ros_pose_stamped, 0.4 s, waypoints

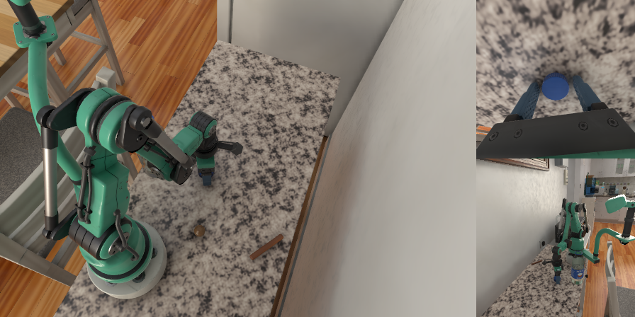R 214 129 833, 0 0 -100, -29 -96 0, 51. Camera 96 -217 1534, 25 43 -87, 91 -41 6
pose: {position: {x: 0.2141, y: 0.1292, z: 0.8329}, orientation: {x: 0.989, y: -0.149, z: 0.002, w: 0.001}}
gripper: {position: 0.0515}

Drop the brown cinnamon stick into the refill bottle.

pose: {position: {x: 0.2146, y: 0.1282, z: 0.8521}, orientation: {x: 0.986, y: -0.165, z: 0.008, w: -0.002}}
